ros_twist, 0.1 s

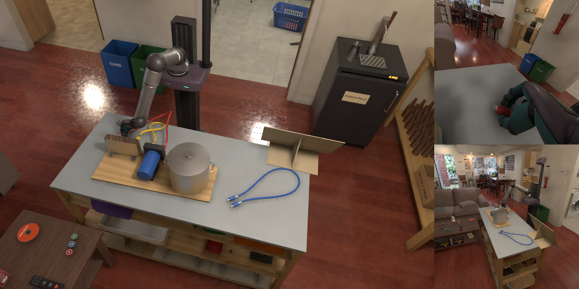R 466 -227 17, 19 -33 -92, -76 -65 7, 18, tips 15 29 124, 24 62 125, 7 62 125, -10 40 66, -21 39 60. Base. Camera 1537 582 1325, -65 -13 -75, -24 97 4

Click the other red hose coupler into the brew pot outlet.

twist: {linear: {x: 0.000, y: 0.000, z: 0.000}, angular: {x: 0.00, y: 0.00, z: 0.00}}
gripper: {position: 0.016}
thumb: {thumb_x: 0.005, thumb_y: 0.036, thumb_z: -0.009}
index: {index_x: -0.004, index_y: -0.010, index_z: -0.004}
middle: {middle_x: 0.000, middle_y: 0.000, middle_z: 0.000}
ring: {ring_x: 0.000, ring_y: 0.000, ring_z: 0.000}
little: {little_x: 0.000, little_y: 0.000, little_z: 0.000}
cmd_vel: {linear: {x: 0.000, y: 0.000}, angular: {z: 0.00}}
